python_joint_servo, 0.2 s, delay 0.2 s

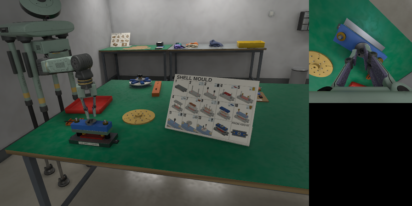R joints 48 100 -88 47 -85 99 35, 846 -273 149, 0 -1 -100, -57 -82 1, 18. Torso joints 609. Base. Camera 1608 -820 552, -53 75 -38, 83 56 -5
arm.servo_j([0.830, 1.740, -1.529, 0.823, -1.480, 1.720, 0.611])
arm.gripper.move(0.018)
torso.move(0.609)
base.move(0.000, 0.000, 0.000)

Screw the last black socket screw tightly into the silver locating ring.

arm.servo_j([0.865, 1.747, -1.495, 1.202, -1.437, 1.711, 0.729])
arm.gripper.move(0.044)
